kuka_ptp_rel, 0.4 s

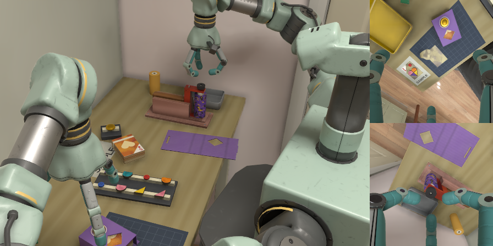R joints 115 57 -94 93 -125 135 152, 476 -369 172, 0 1 -100, 97 25 0, 39, tips 0 -27 133, 24 14 132, -24 14 132. L joints 120 53 -83 115 -113 139 -74, 372 258 222, 0 0 -100, 0 -100 0, 142, tips 0 82 147, 71 -41 147, -71 -41 147. Torso joints 257. Base. Camera -25 615 744, 41 -72 -56, -86 -50 2

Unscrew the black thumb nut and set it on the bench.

R: PTP_REL {A1 -2.70, A2 0.77, A3 1.48, A4 0.29, A5 -0.91, A6 -1.20, A7 6.72}
R: GRIP(39.3)
